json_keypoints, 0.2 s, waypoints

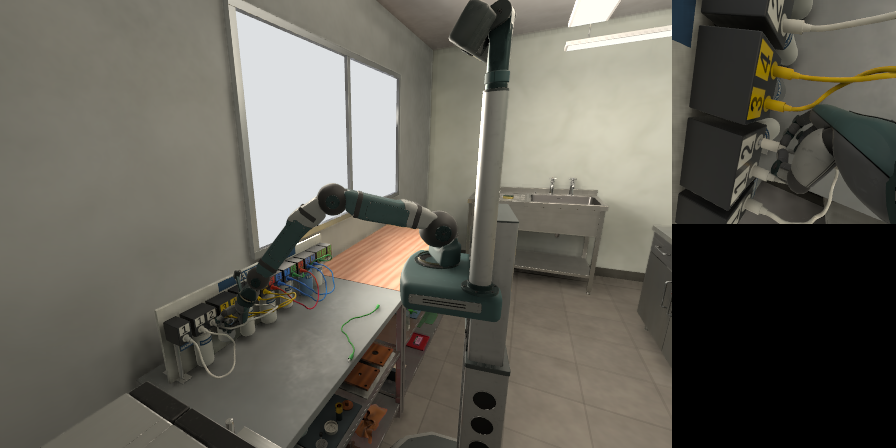R 743 273 173, 69 61 -39, -7 -48 -87, 0, tips 18 39 105, 21 59 109, 6 44 67. Base. Camera -6 1002 768, 37 -90 -25, -93 -37 -4
{"arm": {"points": [660.4, 199.5, 220.2, 743.7, 277.5, 181.6, 742.2, 267.9, 164.2], "thumb": [18.2, 38.5, 105.0], "index": [20.9, 58.8, 109.2], "middle": [6.4, 43.8, 67.3]}, "base": [0.0, 0.0, 0.000]}

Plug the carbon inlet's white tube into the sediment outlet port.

{"arm": {"points": [658.9, 200.0, 221.1, 742.3, 281.0, 187.6, 740.3, 266.2, 160.9], "thumb": [17.2, 27.7, 107.0], "index": [16.9, 65.4, 107.5], "middle": [6.4, 43.7, 75.6]}}
